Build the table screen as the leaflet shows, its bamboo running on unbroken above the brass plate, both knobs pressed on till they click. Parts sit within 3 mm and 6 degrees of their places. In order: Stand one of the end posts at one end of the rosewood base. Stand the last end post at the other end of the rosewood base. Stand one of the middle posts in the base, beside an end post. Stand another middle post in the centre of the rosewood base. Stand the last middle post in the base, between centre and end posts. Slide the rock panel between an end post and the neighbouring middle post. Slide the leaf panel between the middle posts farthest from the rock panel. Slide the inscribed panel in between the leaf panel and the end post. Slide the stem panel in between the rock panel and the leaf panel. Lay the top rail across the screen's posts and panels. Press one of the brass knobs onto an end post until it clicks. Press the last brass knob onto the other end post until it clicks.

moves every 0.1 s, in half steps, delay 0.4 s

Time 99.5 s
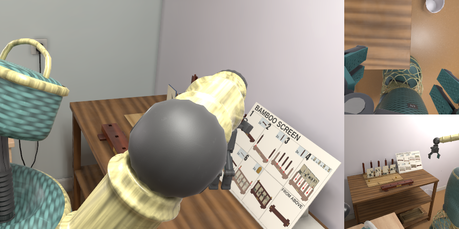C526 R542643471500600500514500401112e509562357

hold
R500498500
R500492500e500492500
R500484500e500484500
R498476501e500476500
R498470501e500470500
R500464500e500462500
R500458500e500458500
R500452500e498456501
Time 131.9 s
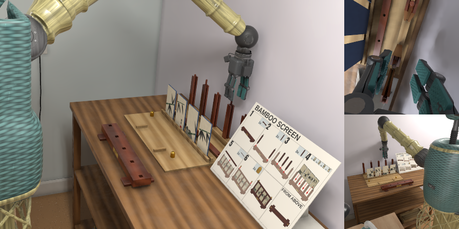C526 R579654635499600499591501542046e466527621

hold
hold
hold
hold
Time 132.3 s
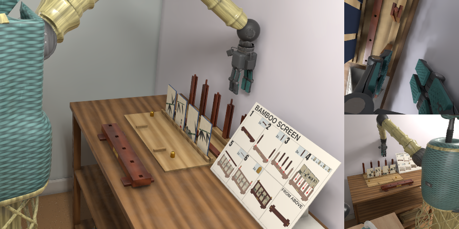C526 R584648641505600503589495545043e460519619

R452554453
R456544458
R463526466
R467512473
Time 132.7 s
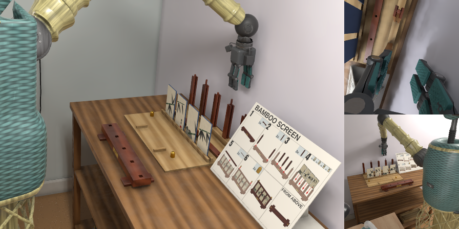C526 R582644639507600504589492544046e460518619

R473500482
R478494491
R489494499
hold
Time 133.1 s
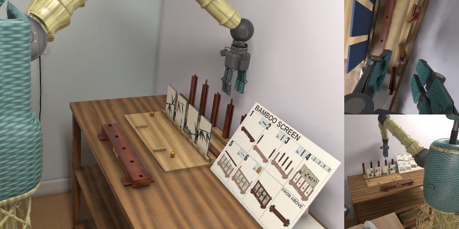C526 R575647633502600502591497542046e461520619

hold
R501500502
R499500503
R484496503500496500500
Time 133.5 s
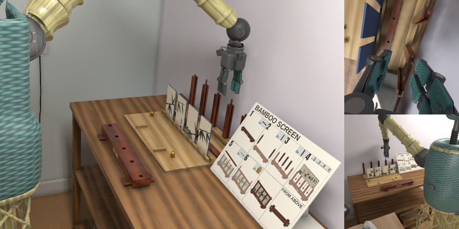C526 R571646630501600501591499542046e459517619

R468490505500494500500
R448480508500492500500
R429474510500490500500e506532523
R417472512500488500500e497528527
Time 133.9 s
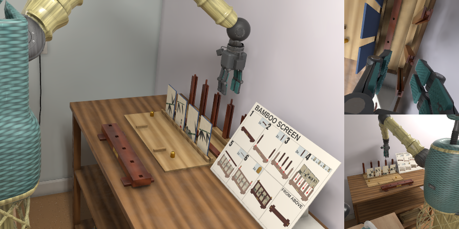C526 R571646631501600501591499542046e460518619

R409470512498486501500
R407470511498486501500
R408472511498486501500
R409476512499484503500e501526527
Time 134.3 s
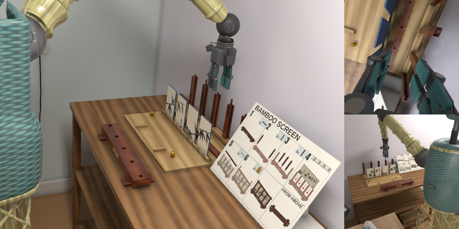C526 R559643632501600501588499548046e451511619

R412478514499486503500
R412480516499486503500
R417482516497486503500
R419486515497486503500e491520524
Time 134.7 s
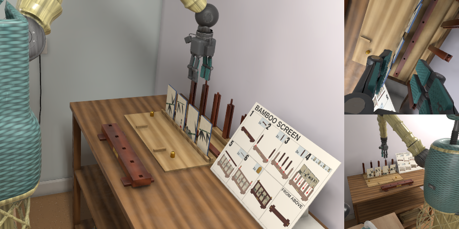C526 R539637634501600500582499557046e436500618

R419490517499486503500e484514520
R422492521499486503500e478506516
R426496519497486503500e471500508
R429498520498486505500e460492499
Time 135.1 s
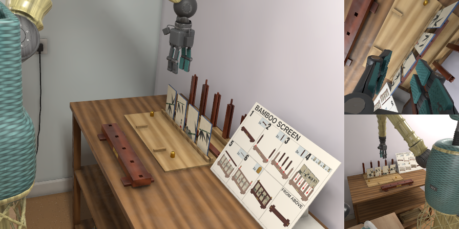C526 R518631636501600499576500565046e423494617

R431502520498486505500e449484492
R420494515499486503500e438480486
R407482507498486501500
R399478501498486501500
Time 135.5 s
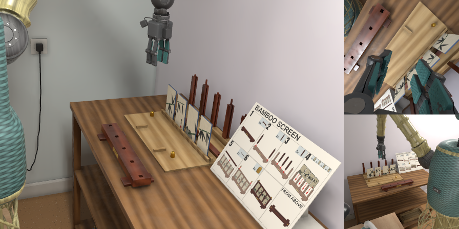C526 R497627639501600498568501573046e412492618

R399478501500488500500e441484482
R401484502501488502500e447492489
R405488507499486503500
R413494513499486503500
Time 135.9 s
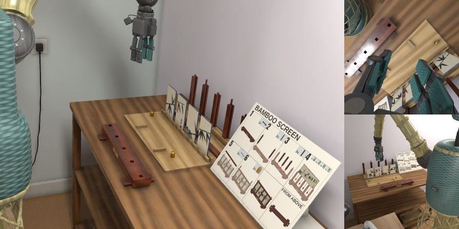C526 R481626643499600496560504580046e397487614

R421500517499486503500e450494484
R425504515497486503500e443496482
R415496512497486503500e441496476
R405490507499486503500e441494472
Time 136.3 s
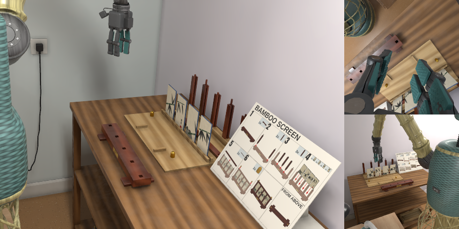C526 R459622644500600496552503586046e381484609

R406490505501486502500e443496471
R421496504501488502500e454498476
R439502508499492503500
R456502509499494503500
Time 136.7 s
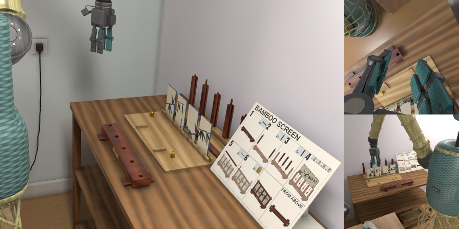C526 R441622647499600494542506591046e368483604

R466500505501494502500
R479496501
hold
R502500499
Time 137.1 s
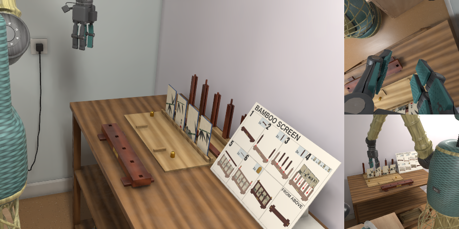C526 R425622649499600494534506594046e356482599

hold
hold
hold
hold
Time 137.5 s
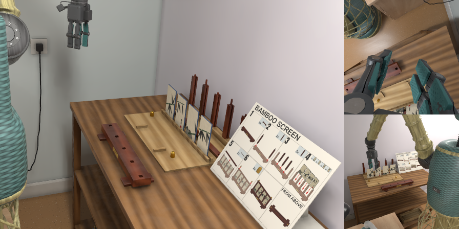C526 R421621649499600494532506594046e354482597

R500498500
hold
hold
hold
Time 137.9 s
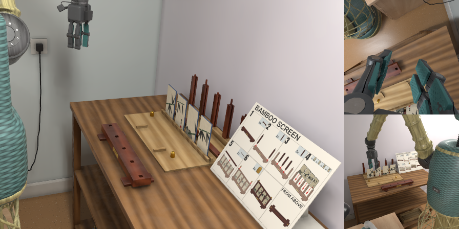C526 R421621649498600494532506594046e354482597

B504500500
B516500500
B529500500
B534500500
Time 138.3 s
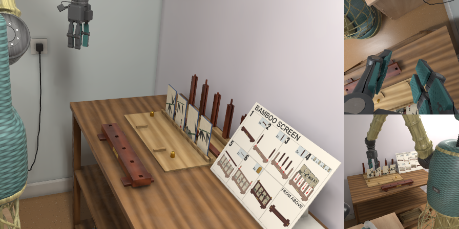C526 R421621649498600494533506594046e354482597

B529500500
B515500500
B504500495
B500500485
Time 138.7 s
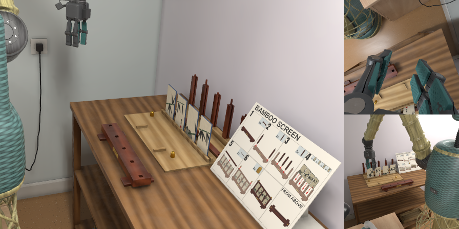C526 R417621656498600494533506594046e351482602

B500500473
R499502504 B500500463
R503502501 B500500453
B500500444
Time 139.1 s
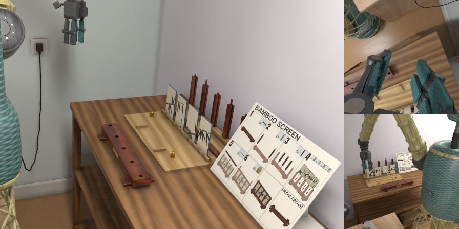C526 R416621660498600494534506594046e347482609

R504498492 B500500436
B500500430
B500500426
B500500423
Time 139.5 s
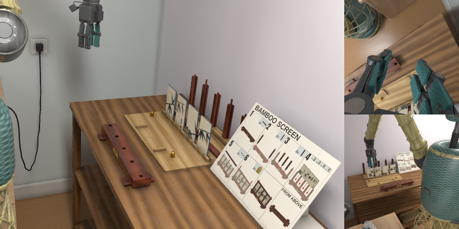C526 R435621651498600494545506589046e359482608

B500500422
B500500424
B500500427
B500500431
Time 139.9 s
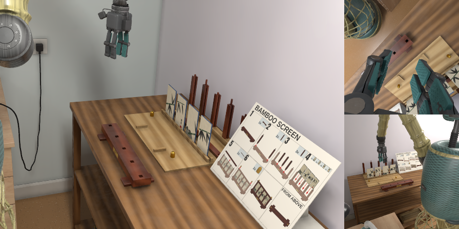C526 R464621628496600495563506577046e380482603

B500500437
B500500445
R498498501 B500500453
B500500464
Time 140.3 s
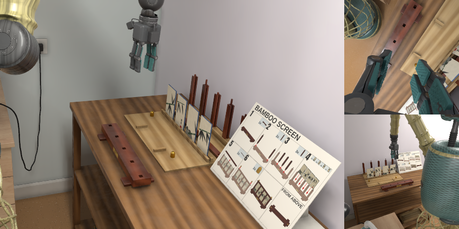C526 R490621598495600496579506561046e403482592

R497500503 B500500474
R497500503 B500500486
R497498503
hold
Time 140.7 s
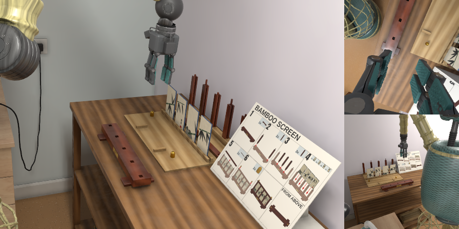C526 R503621573495600497588506548046e417482581

hold
R500500500
hold
hold
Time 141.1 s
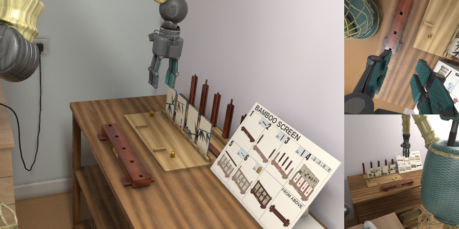C526 R505621568495600497589506544046e421482578

hold
hold
R499502503
R501506510499498503500e513502500
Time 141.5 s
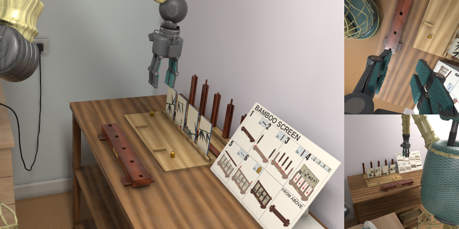C526 R505621568495600497589506544046e420482578

R502512518496496506500e523504498
R505518526494496506500e530506500
R505522532494496508500e536508500
R503526539493494509500e546508499
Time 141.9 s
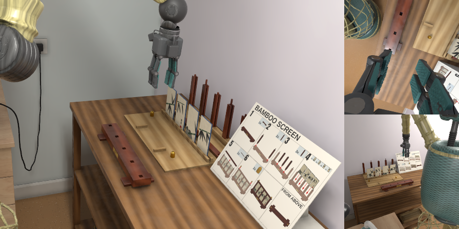C526 R505622569494600497589506545046e421482578

R506530547491494510500e554510496
R506532555491492510500e559514494
R508534561493492509500e563516493
R509534569493492509500e569518493
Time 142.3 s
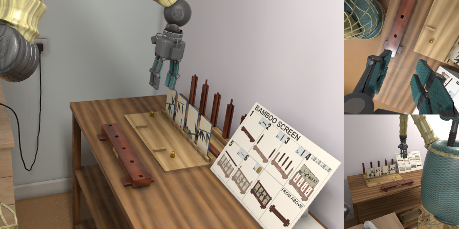C526 R506626575489599492587514547046e427483578

R509534575494492506500e575522489
R509532581495492504500e576524486
R511528587496492501500e577526484
R513524593497494499500e579530483
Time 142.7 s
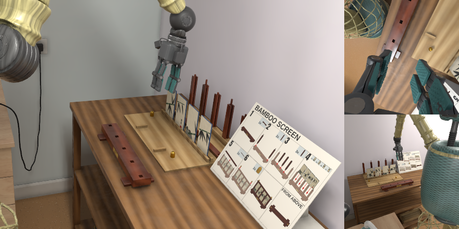C526 R508633588482597484583524551046e439486578

R516518594501496497500e578532479
R518512595504498494500e575532478
R523504598506500494500e574534476
R525496597507502491500e572536475
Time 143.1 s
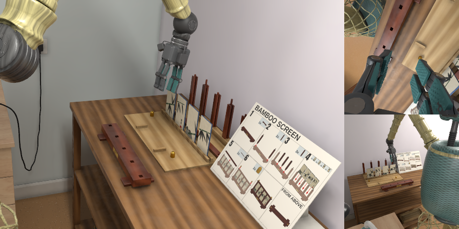C526 R510640606481596477579529554046e455492576

R530490591509504490500e567536473
R532484586513506489500e560536473
R534478581513510489500e556534472
R536474572513512489500e552534473
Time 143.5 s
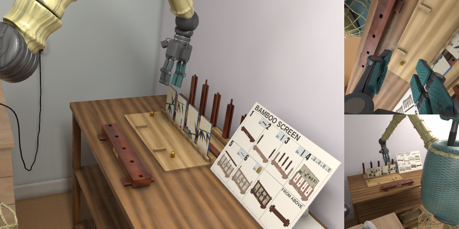C526 R515642628485597479579525556046e472500573

R536474562513512489500e547530475
R535474553514512491500e541528477
R535472545512510492500e533524480
R531476536510510492500e528520482
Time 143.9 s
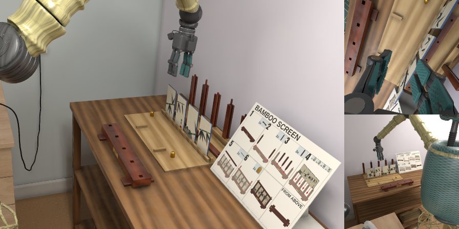C526 R523639646492599487584514552046e485508568

R524480526509510495500e521516486
R517484518507506495500e515510488
R510490511e508506493
R504494505502502499500e503502497
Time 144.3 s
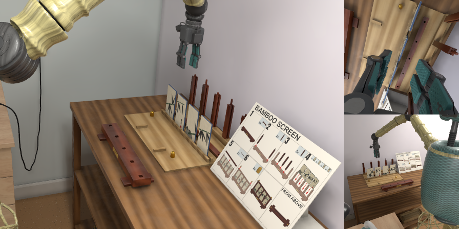C526 R531633657498600496589504546046e494514563

Re501500497
hold
hold
hold
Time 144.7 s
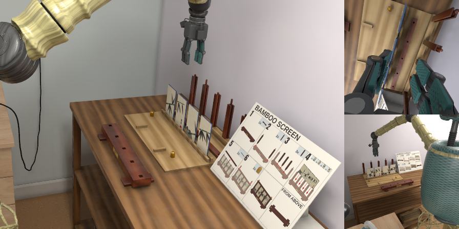C526 R535631661500600500591500542046e498517561

hold
R510510511
R524526526
R540544541
R552554552499500498500
R552556552
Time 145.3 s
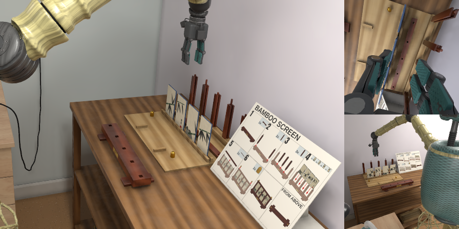C526 R534631661500600500591500542046e498517561

R546550548
R540540541
R533534535
R524526528
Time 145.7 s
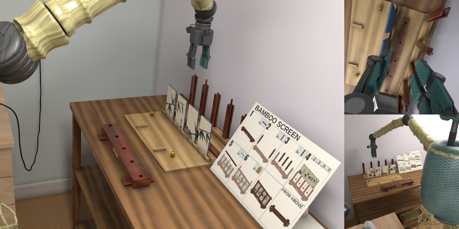C526 R543639669500600499591501542046e500528571

R517518519
R508506510
hold
hold
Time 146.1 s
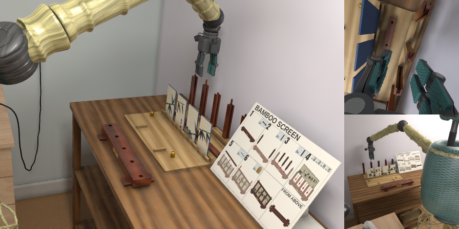C526 R552649679500600499591501542046e500542582

hold
R498526501
R498554501500502500485
R498574501
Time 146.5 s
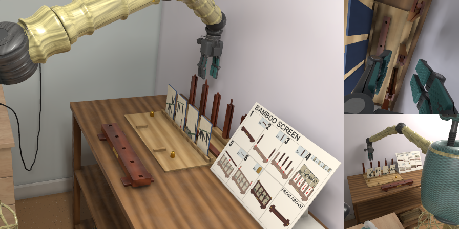C526 R555651681500600499591500542046e500547585

R500574500e506542511
R499560498e505536509
R497538499e504524505
R496518501
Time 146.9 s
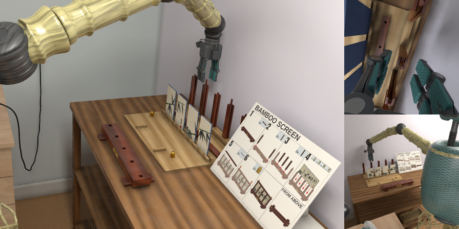C526 R554657681500600499591500541044e500550586

hold
hold
R499496498499500498469
hold
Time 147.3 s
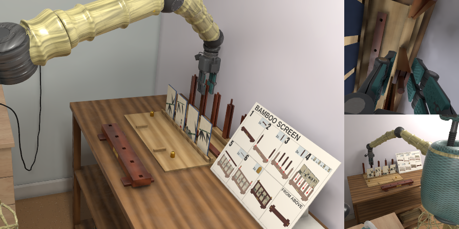C526 R555670681500600499591500541031e501558589

hold
hold
hold
hold
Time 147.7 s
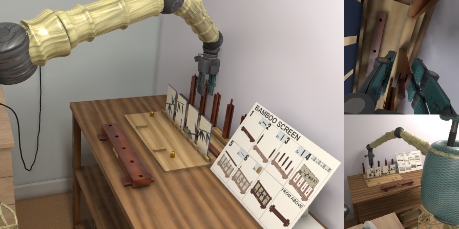C526 R555671681501600499591500541031e501558589

R498484501
R498464501
R496438499
R495416498
R493396492
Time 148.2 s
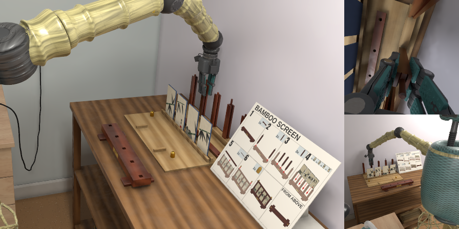C526 R555671681501600499591499541019e501558589

R492386484500502500500
R487396475501514502500
R485416469501528502500e496438459
R483434464498536501500e494442460
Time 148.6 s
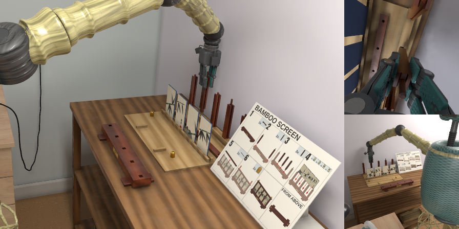C526 R554659681501600500591499541019e501550586

R481446458498540501500e489438462
R477454451500540500500e486436458
R472462444500540500500e483438457
R470472438498542501500e483442457
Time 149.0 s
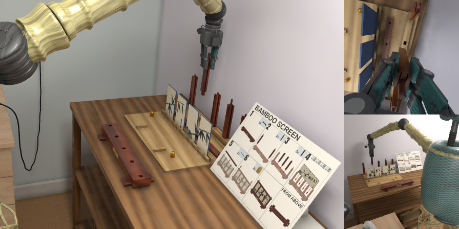C526 R552638676501600501595499531019e499535578

R470480438498542501500
R470490438498540501500
R470496436498542501500
R470500436498542501500
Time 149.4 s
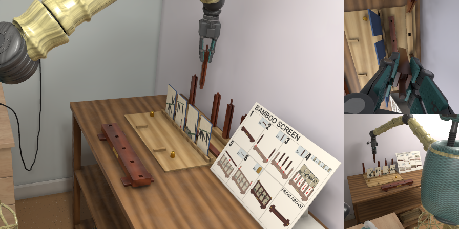C526 R548628666501600501600499501019e497521568

R471504434500540500500
R471508434500540500500
R470510436498540501500
R470510438498540501500
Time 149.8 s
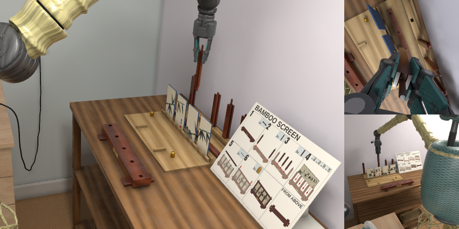C526 R542626652501600500595499470019e492509559

R470510438498542501500
R470510436498542501500e473470482
R470510436500540500500e474470479
R471512436501540502500e468470488
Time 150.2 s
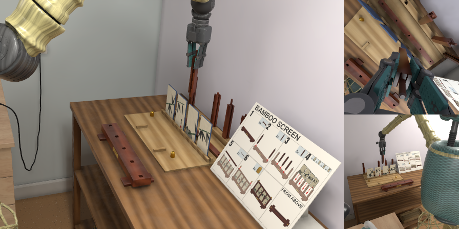C526 R535628637501600500581500442019e485499554

R470510436499540503500e466472493
R470510436498540501500e466474493
R470510436498540501500e464474493
R471510436498542501500e466478495
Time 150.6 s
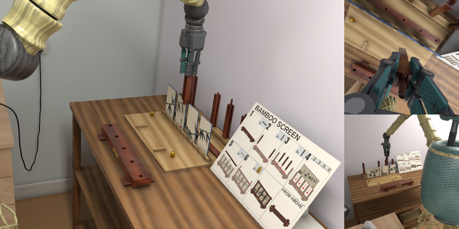C526 R529630624501600500559500419019e479492550

R471510436500542500500
R470510438500540500500
R470512436498540501500
R471512436498540501500
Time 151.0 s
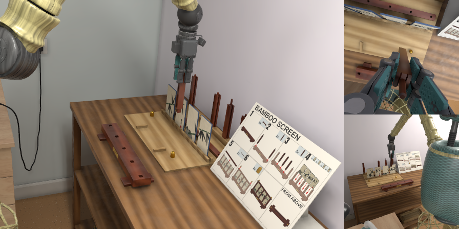C526 R523633610500600500532500405019e471486548

R472510438498540501500
R470510438498540501500
R470510436498542501500
R471510436500542500500
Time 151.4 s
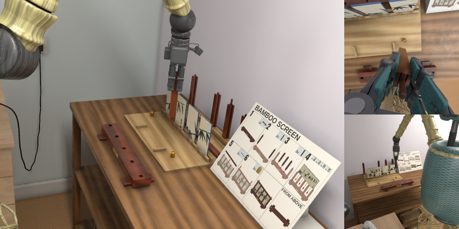C526 R517636595500600501500501400019e464482546

R471510436500540500500
R470512436498540501500
R470512438498540501500
R472510438498540501500e495492485
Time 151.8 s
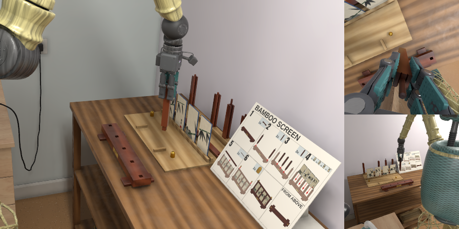C526 R510638581500600500469500405019e458478546

R471510436498540501500e499492484
R471514436500542500500e501496489
R473518440500540500500e504500492
R475524447498536501500e513506495
